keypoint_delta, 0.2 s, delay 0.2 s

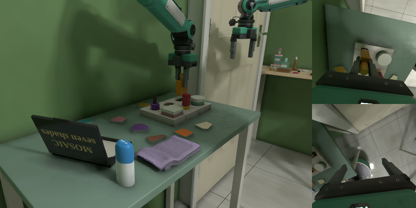R 389 109 1052, 0 100 0, 85 0 52, 110. L 107 210 917, 2 100 0, 74 -1 -67, 24. Camera 304, 0 31 95, 100 -1 0

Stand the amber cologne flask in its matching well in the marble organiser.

R500500500500500500500500500 L500505500494500503503500495
